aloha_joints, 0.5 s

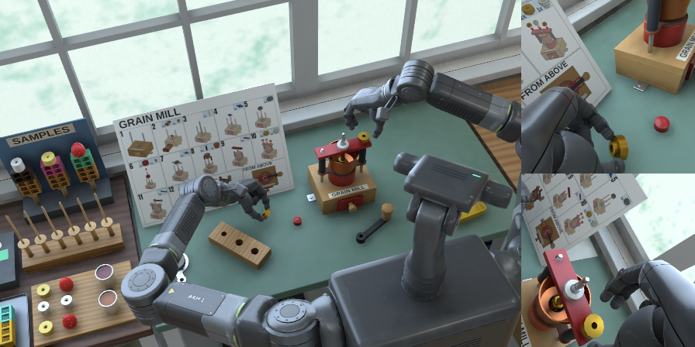R joints 92 40 -72 96 79 -72 18, 550 -114 225, 0 0 -100, 79 61 0, 46, tips 15 17 125, 23 78 125, 6 78 125, -10 40 65, -21 39 59. L joints 71 50 -78 85 111 -49 -9, 518 163 44, -30 -39 -87, -80 61 0, 12, tips 14 -28 124, 15 -66 125, 6 -44 66, -10 -42 59, -22 -41 54. Torso joints 256. Base. Camera -461 348 1387, 63 -12 -77, -27 -96 -7
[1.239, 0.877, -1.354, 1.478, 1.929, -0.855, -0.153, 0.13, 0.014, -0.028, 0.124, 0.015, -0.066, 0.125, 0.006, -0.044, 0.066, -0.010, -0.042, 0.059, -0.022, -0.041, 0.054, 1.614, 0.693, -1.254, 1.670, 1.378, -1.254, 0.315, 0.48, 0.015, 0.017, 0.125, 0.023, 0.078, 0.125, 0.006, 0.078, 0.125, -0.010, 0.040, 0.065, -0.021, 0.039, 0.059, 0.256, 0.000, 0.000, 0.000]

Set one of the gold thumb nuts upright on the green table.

[1.082, 0.876, -1.243, 1.374, 2.177, -0.850, -0.219, 0.00, 0.016, -0.034, 0.123, 0.016, -0.060, 0.124, 0.006, -0.045, 0.066, -0.011, -0.041, 0.058, -0.021, -0.041, 0.054, 1.614, 0.693, -1.254, 1.670, 1.378, -1.253, 0.315, 0.47, 0.015, 0.017, 0.124, 0.023, 0.078, 0.125, 0.006, 0.078, 0.125, -0.010, 0.040, 0.066, -0.021, 0.039, 0.059, 0.256, 0.000, 0.000, 0.000]
